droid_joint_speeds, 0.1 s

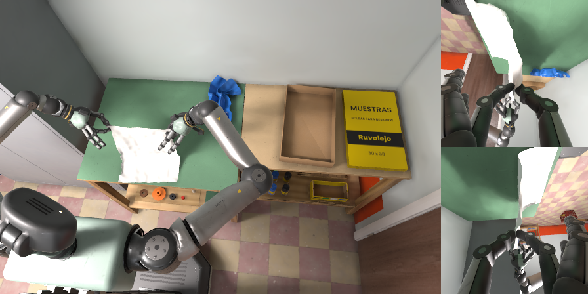R joints 87 52 -81 97 -61 28 -36, 567 -122 1062, 1 71 -71, -100 1 -1, 0, tips 0 -5 146, 23 88 140, 0 10 148, -23 88 140. L joints 85 54 -79 94 -65 31 -42, 569 150 1059, 0 -71 -71, 100 -1 1, 0, tips 0 8 146, 23 -88 140, 0 -7 149, -23 -89 140. Torso joints 757. Base. Camera 1 -467 2150, 42 10 -90, 10 -99 -6

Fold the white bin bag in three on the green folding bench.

[0.08, -0.19, -0.05, -0.35, -0.09, 0.10, -0.15, 1.00, 0.000, 0.000, 0.000, 0.000, 0.000, 0.000, 0.000, 0.000, 0.000, 0.000, 0.000, 0.000, 0.09, -0.19, -0.06, -0.34, -0.08, 0.08, -0.15, 1.00, 0.000, 0.000, 0.000, 0.000, 0.000, 0.000, 0.000, 0.000, 0.000, 0.000, 0.000, 0.000, 0.000, 0.000, 0.000, 0.00]
